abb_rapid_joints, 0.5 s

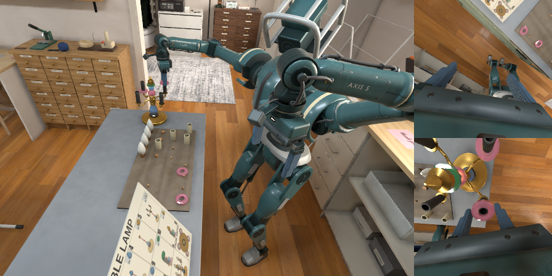R joints 80 83 -68 91 -91 102 14, 402 -512 212, 0 0 -100, -11 -99 0, 49. L joints -8 129 29 100 131 -97 26, 370 348 402, 0 0 -100, 0 -100 0, 110. Torso joints 444. Base. Camera 688 653 763, -34 -71 -62, -92 40 5
T_ROB_R: MoveAbsJ [80.5,82.7,-68.4,91.1,-90.8,102.0,14.5], vmax, fine, tool0;
T_ROB_R: g_MoveTo 48.7;
T_ROB_L: MoveAbsJ [-8.4,129.2,28.6,99.8,131.5,-97.4,25.8], vmax, fine, tool0;
T_ROB_L: g_MoveTo 110.0;
Set_torso [443.9];
Set_base [0.0,0.0,0.0];

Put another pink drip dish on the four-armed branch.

T_ROB_R: MoveAbsJ [76.7,83.6,-70.2,92.0,-91.1,96.4,14.5], vmax, fine, tool0;
T_ROB_R: g_MoveTo 38.8;
Set_base [0.0,0.1,0.0];
